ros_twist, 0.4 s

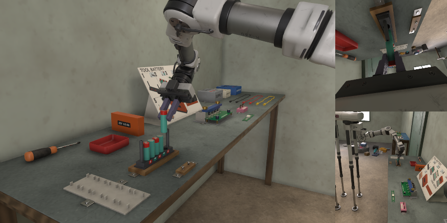R 742 -140 134, 1 71 -70, -100 1 0, 20. Base. Camera 320 520 323, 52 -83 -22, -85 -53 -1

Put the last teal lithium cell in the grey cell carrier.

twist: {linear: {x: 0.000, y: -0.001, z: -0.096}, angular: {x: 0.09, y: 0.00, z: 0.00}}
gripper: {position: 0.010}
cmd_vel: {linear: {x: 0.000, y: 0.000}, angular: {z: 0.000}}
